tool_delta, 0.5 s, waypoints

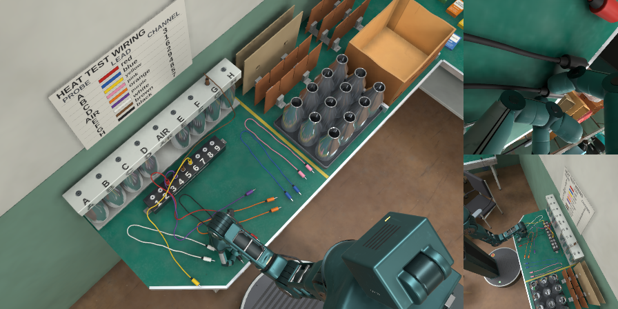R 24 1506 264, 39 84 -39, 59 -55 -59, 24, tips 0 29 104, 15 9 138, -12 7 134. Base. Camera 1505, 1 92 39, 100 -1 0

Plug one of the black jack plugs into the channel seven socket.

R500499501500500500485t500500502i487493490m507496496 B500500500
